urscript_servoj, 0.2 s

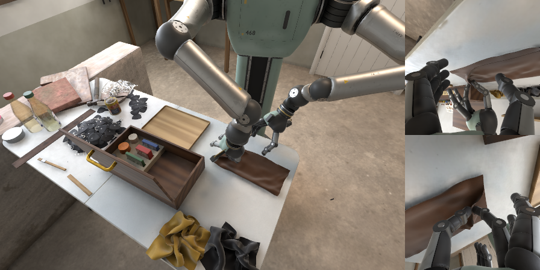R joints 94 7 -121 83 -72 24 -69, 456 -74 32, -32 -12 -94, -56 -77 29, 0, tips 0 -10 146, 23 77 145, 0 7 149, -23 78 145. L joints 76 46 -113 134 -30 -40 3, 380 33 49, 32 -49 -81, 84 55 1, 90, tips 0 54 145, 23 -53 147, 0 -53 147, -23 -53 147. Torso joints 681. Base. Camera 978 -32 729, -65 -18 -74, -22 97 -4
servoj([1.6438, 0.1251, -2.1204, 1.4555, -1.2492, 0.4147, -1.1971]) # right
rq_move(255) # right
set_thumb([0.000, -0.010, 0.146]) # right
set_index([0.023, 0.077, 0.145]) # right
set_middle([0.000, 0.007, 0.149]) # right
set_ring([-0.023, 0.078, 0.145]) # right
servoj([1.3238, 0.8092, -1.9691, 2.3449, -0.5222, -0.7062, 0.0516]) # left
rq_move(74) # left
set_thumb([0.000, 0.054, 0.145]) # left
set_index([0.023, -0.053, 0.147]) # left
set_middle([0.000, -0.053, 0.147]) # left
set_ring([-0.023, -0.053, 0.147]) # left
set_torso([0.681])
set_base([0.000, 0.000, 0.0000])

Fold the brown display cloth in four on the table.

servoj([1.6554, 0.1188, -2.1154, 1.4459, -1.2595, 0.4293, -1.2037]) # right
set_thumb([0.000, 0.003, 0.140]) # right
set_index([0.023, 0.078, 0.145]) # right
set_middle([0.000, -0.016, 0.138]) # right
rq_move(73) # left
set_thumb([0.000, 0.055, 0.145]) # left
set_base([0.000, 0.000, 0.0002])
